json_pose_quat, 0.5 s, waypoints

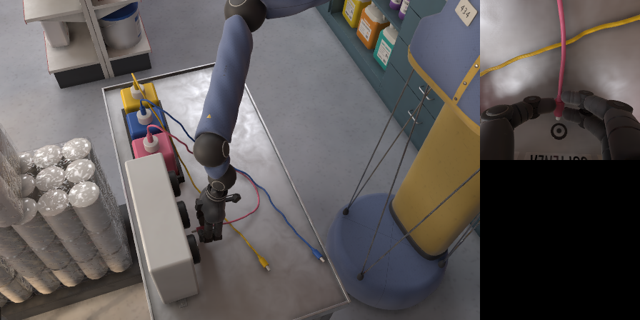R 858 -51 42, 26 -1 -97, 7 100 1, 7, tips 0 -17 160, 15 11 160, -15 15 162. Camera 995 572 1275, -22 -54 -81, -92 38 0
{"arm": {"position": [0.858, -0.051, 0.042], "rotation": [0.131, 0.034, 0.991, 0.001], "gripper": 0.007, "thumb": [0.000, -0.017, 0.160], "index": [0.015, 0.011, 0.160], "middle": [-0.015, 0.015, 0.162]}}

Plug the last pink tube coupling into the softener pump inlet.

{"arm": {"position": [0.868, -0.049, 0.047], "gripper": 0.000, "thumb": [0.000, 0.002, 0.148], "index": [0.015, -0.004, 0.151], "middle": [-0.015, -0.004, 0.151]}}
